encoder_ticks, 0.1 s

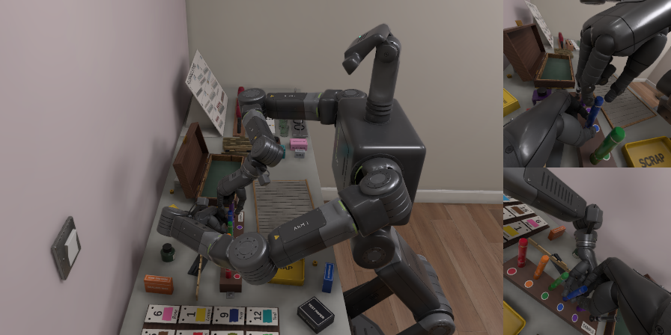R joints 82 23 -91 126 43 -94 94, 381 -7 147, 0 1 -100, 99 11 0, 11, tips 15 29 125, 15 65 126, 7 43 74, -10 40 66, -21 39 59. L joints 65 15 -79 58 124 -85 -38, 385 -7 71, -74 -1 -67, -1 100 0, 4, tips 16 -33 125, 16 -59 126, 7 -45 63, -10 -43 56, -22 -42 51. Torso joints 313. Base. Camera 310 999 980, 1 -83 -56, -100 -2 2
2980,2313,1011,3476,2536,975,3122,11,15,29,125,15,65,126,7,43,74,-10,40,66,-21,39,59,2789,2219,1149,2713,3459,1080,1621,4,16,-33,125,16,-59,126,7,-45,63,-10,-43,56,-22,-42,51,313,0,0,2048

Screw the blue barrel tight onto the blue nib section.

2980,2313,1011,3476,2536,975,3122,11,15,28,125,15,66,126,7,43,74,-10,40,66,-21,39,60,2789,2219,1149,2713,3460,1080,1621,7,15,-30,125,15,-62,126,7,-45,63,-11,-44,55,-22,-42,51,313,0,0,2048
